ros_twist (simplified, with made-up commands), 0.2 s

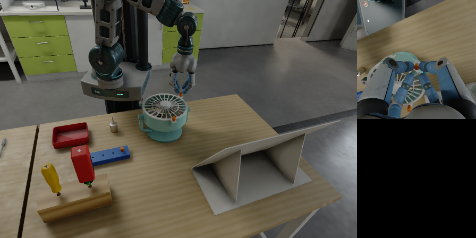R 232 384 180, 0 0 -100, 66 76 0, 21, tips 0 -20 157, 20 0 157, 0 20 157, -20 0 157. Base. Camera 1037 392 654, -78 -1 -62, -7 99 8

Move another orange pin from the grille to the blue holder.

twist: {linear: {x: 0.000, y: 0.000, z: -0.072}, angular: {x: 0.00, y: 0.00, z: 0.00}}
gripper: {position: 0.021}
thumb: {thumb_x: 0.000, thumb_y: 0.000, thumb_z: 0.000}
index: {index_x: 0.000, index_y: 0.000, index_z: 0.000}
middle: {middle_x: 0.000, middle_y: 0.000, middle_z: 0.000}
ring: {ring_x: 0.000, ring_y: 0.000, ring_z: 0.000}
cmd_vel: {linear: {x: 0.000, y: 0.000}, angular: {z: 0.00}}
